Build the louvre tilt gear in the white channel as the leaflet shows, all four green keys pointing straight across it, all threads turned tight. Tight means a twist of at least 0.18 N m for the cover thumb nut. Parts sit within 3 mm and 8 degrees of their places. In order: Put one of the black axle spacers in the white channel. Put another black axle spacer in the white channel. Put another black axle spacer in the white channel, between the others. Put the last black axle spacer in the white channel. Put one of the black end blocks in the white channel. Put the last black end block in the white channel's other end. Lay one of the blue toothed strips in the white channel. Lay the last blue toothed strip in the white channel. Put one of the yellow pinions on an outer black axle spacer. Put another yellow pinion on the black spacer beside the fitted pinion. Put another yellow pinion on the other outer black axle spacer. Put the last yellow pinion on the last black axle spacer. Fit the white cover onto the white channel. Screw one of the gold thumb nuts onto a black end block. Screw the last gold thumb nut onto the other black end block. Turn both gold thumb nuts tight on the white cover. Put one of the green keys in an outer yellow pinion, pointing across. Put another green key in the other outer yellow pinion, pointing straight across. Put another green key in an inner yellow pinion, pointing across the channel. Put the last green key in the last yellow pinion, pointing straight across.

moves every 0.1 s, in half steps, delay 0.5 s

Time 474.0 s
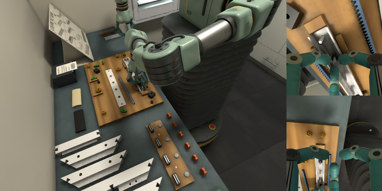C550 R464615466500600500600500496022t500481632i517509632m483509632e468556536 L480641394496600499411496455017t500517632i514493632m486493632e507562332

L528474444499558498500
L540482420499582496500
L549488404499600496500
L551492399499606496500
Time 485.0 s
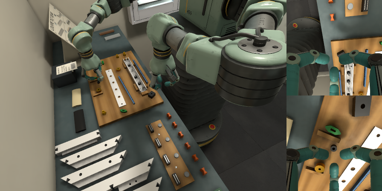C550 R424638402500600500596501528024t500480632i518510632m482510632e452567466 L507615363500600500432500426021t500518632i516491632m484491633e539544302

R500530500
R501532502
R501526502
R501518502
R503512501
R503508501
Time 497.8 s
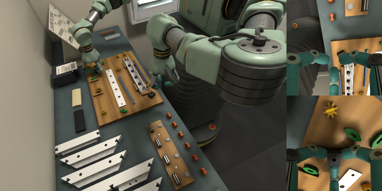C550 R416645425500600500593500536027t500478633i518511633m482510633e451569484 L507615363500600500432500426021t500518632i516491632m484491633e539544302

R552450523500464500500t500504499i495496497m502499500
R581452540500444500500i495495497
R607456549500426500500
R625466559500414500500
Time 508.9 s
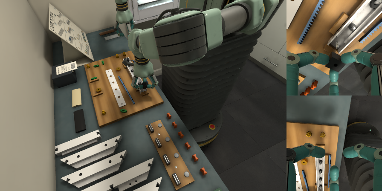C550 R464615466500600500600500495038t500473633i523514633m477514632e468555536 L488633380500600500498500600025t500522633i516491632m483489633e513541324

hold
L502502499503498497500m504506497
L501504497505496492500
L501506497
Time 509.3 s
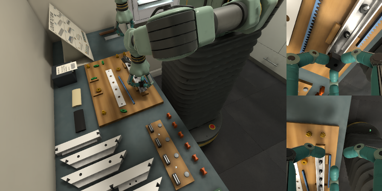C550 R464615466500600500600500495038t500473633i523514633m477514632e468555536 L485634383500600500512500599025t500522633i516491632m483489633e510541327

L501508497502496495500
L502512499
L502514499
L502516499
L504516499
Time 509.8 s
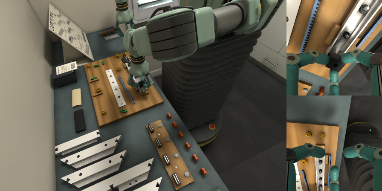C550 R464615466500600500600500495038t500473633i523514633m477514632e468555536 L484635383501600500512500599025t500522633i516491632m483490633e510542327

L504518499
L504516499
L502510499
hold
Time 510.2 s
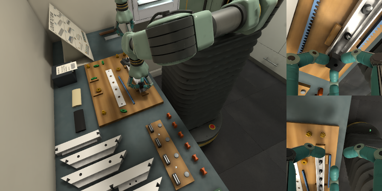C550 R464615466500600500600500495038t500473633i523514633m477514632e468555536 L484637383504600502510498599025t500522633i516491632m483490633e510544327

hold
hold
Lt500497498i499501500m504505497
Lt500499499m501502499
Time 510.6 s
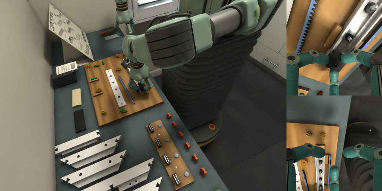C550 R464615466500600500600500495038t500473633i523514633m477514632e468555536 L485640383504600502510498600025t500522633i516491632m483490633e510546327

Lt500501500i501500500m499500500
Lt500502500i502499500m498499500
Lt500504500i503498500m497498500
Lt500505500i504497500m496497500
Lt500503500i505497500m495497500
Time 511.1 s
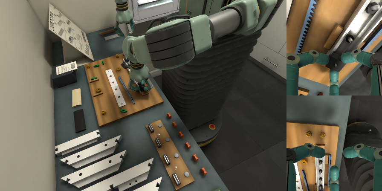C550 R464615466500600500600500495038t500473633i523514633m477514632e468555536 L484641383504600502510498600025t500522633i516491632m483490633e510546327

Lt500501500
hold
Lt500499500
L502496499m500500499
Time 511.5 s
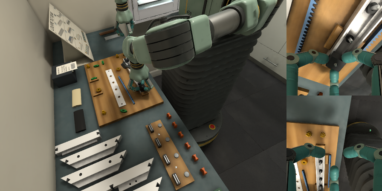C550 R464615466500600500600500495038t500473633i523514633m477514632e468555536 L484641383504600502510498599029t500525633i518490632m481489633e510546327

L502482499
L502466499
L504446499499500503500
L504436500
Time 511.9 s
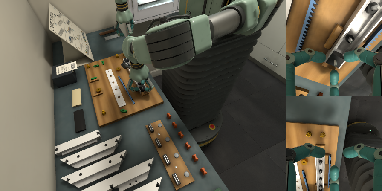C550 R464615466500600500600500495038t500473633i523514633m477514632e468555536 L484641383504600502510498600039t500528633i523487632m476486633e510546327

L504438500498500505500
L504448500497500508500
L502466499
hold
hold
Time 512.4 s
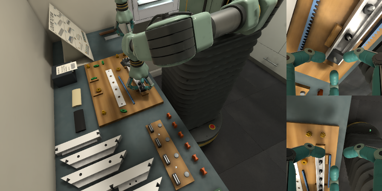C550 R464615466500600500600500495038t500473633i523514633m477514632e468555536 L484638383504600502510498600038t500527633i523487632m477486632e510543327

hold
hold
Li501499501
Lt500506505i506496506m494497506
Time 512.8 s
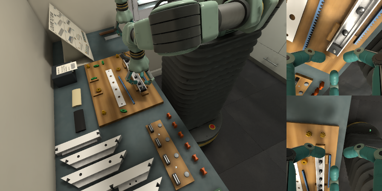C550 R464615466500600500600500495038t500473633i523514633m477514632e468555536 L485628383501600500510500600038t500527633i523487632m477486632e512537327

Lt500523513i521488514m480489514
Lt500539515i532481515m468482515
Lt500546508i537479509m463479509
Li526485502m474485502
Lt500518498i517490498m483490498
Lm492495498
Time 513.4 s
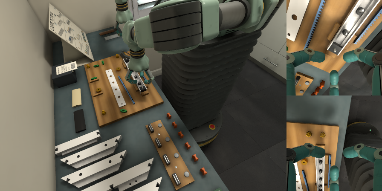C550 R464615466500600500600500495038t500473633i523514633m477514632e468555536 L484628383500600500510500600041t500528634i524486634m476486634e512536327

Lt500502499
L502496499500502500500t500494499i498501499m503501499
L494492500500512500500t500487500i490506500m510506500
L485488501500524500500t500487500
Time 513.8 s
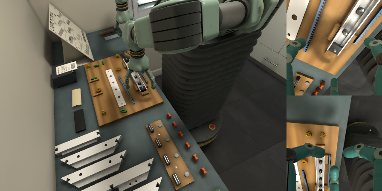C550 R464615466500600500600500495038t500473633i523514633m477514632e468555536 L484628383500600500510500600123t500571649i559466649m441466649e512536327

L475488503501534502500t500490500i491505500m509506500
L470490505500542500500t500494499i492505499m509505499
L467496504500544500500t500496499i491505499m509505499
L467498504500546500500t500496500i491505500m509505500
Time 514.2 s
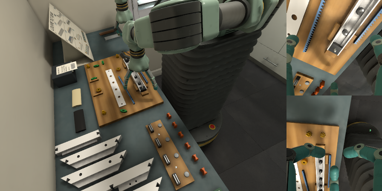C550 R464615466500600500600500495038t500473633i523514633m477514632e468555536 L484628383500600500510500600142t500580647i570460647m431460647e512536327

L467500502501546502500t500494500i490506500m511506500
L465502505501548502500t500492500i490506500m511506500
L465504505500548500500t500492500i490506500m510506500
L465506505500546500500t500492500i490506500m510506500
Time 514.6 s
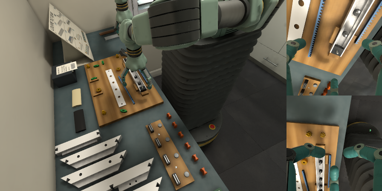C550 R464615466500600500600500495038t500473633i523514633m477514632e468555536 L481626383500600500525500597116t500566647i557467647m443467647e511535328

L465508505500546500500t500492500i490506500m510506500
L467510504500546500500t500492500i490506500m510506500
L467512504501546502500t500489500i489506500m510506500
L467514504501546502500t500488500i489506500m510506500
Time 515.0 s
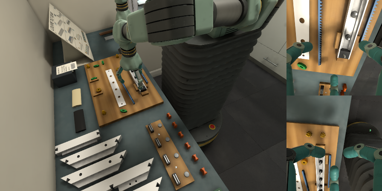C550 R464615466500600500600500495038t500473633i523514633m477514632e468555536 L476626384500600500546500589097t500560646i547473647m453473647e509535331

L469518503500544500500t500488500i489506500m510506500
L473522502500538500500t500488500i489506500m511506500
L479526502500530500500t500488500i495503500m505503500
L487526501501520502500t500488500i495503500m505503500
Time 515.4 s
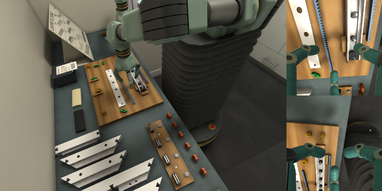C550 R464615466500600500600500495038t500473633i523514633m477514632e468555536 L469628385500600500570500572069t500549646i534480647m467481647e507536335

L494518500501512502500t500489500
Lt500499499i494504498m506504498
Lt500498500i499501500m501501500
Lt500498500i497502499m502501499
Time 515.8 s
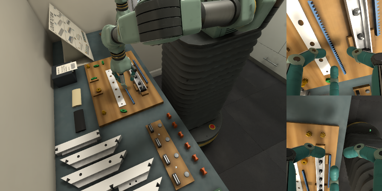C550 R464615466500600500600500495038t500473633i523514633m477514632e468555536 L464631385500600500585500553041t500534646i522487647m478488647e504538338

Lt500493499i495503498m505503498
Lt500499500i501499500m499499500
L502500499t500499501
L504510499t500501501
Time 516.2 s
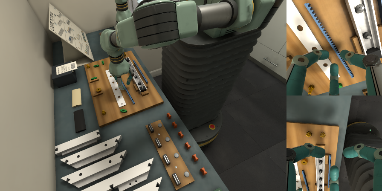C550 R464615466500600500600500495038t500473633i523514633m477514632e468555536 L462635386500600500589500545024t500522646i517490647m483491647e503541339

L506520498m498499501
L506528498
L504530499
L502528499
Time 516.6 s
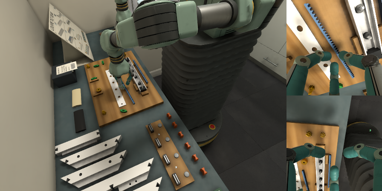C550 R464615466500600500600500495038t500473633i523514633m477514632e468555536 L462635386500600500589500545016t500519646i513493645m487493645e503541339

L502522499
L502514499
L504510499
hold
